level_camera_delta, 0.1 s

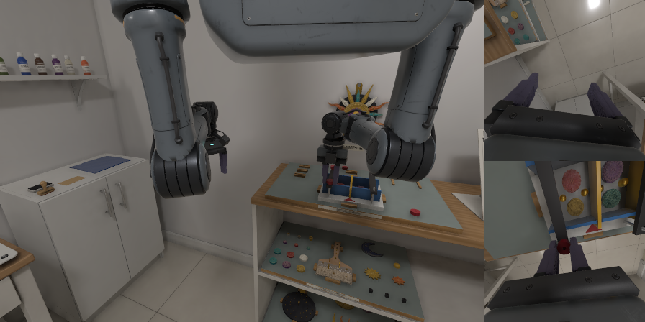R 303 356 771, 0 100 -1, 89 0 -46, 24. L -121 307 759, 0 100 0, -82 0 -57, 94. Base. Camera 456, -1 33 94, 100 4 0

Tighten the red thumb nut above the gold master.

R500500500500546500476 L500500500 B500500500
